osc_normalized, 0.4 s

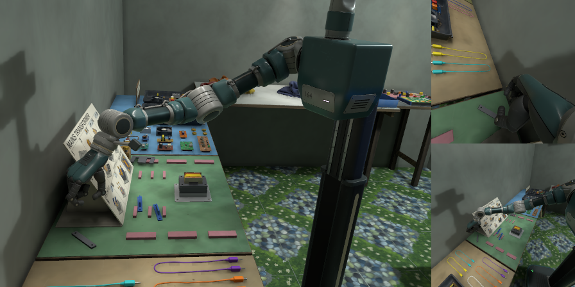R 755 -87 132, 1 -1 -100, 92 40 0, 15, tips 17 26 106, 17 68 107, 6 44 74, -10 40 66, -21 39 60. Base. Camera 897 803 644, -47 -81 -35, -88 48 7

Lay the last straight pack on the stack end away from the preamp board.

[0.001, 0.001, -0.212, 0.000, 0.000, 0.000, 0.68, 0.000, 0.000, 0.000, 0.000, 0.000, 0.000, 0.000, 0.000, 0.000, 0.000, 0.000, 0.000, 0.000, 0.000, 0.000, 0.000, 0.000, 0.000]
